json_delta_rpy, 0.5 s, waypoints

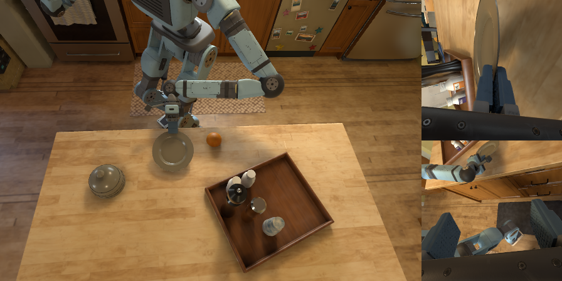R 402 -38 1361, 20 80 -57, 78 -48 -39, 94. L 451 453 1022, 61 58 -54, -39 -38 -84, 4. Camera 771 866 1879, -40 -27 -88, -65 76 6

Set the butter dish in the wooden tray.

{"right": {"position": {"x": -0.8, "y": -0.3, "z": 0.3}}, "left": {"position": {"x": -43.3, "y": 124.1, "z": 103.8}, "rotation": {"roll": 0.5, "pitch": -0.2, "yaw": -2.8}, "grip": 0.00}}
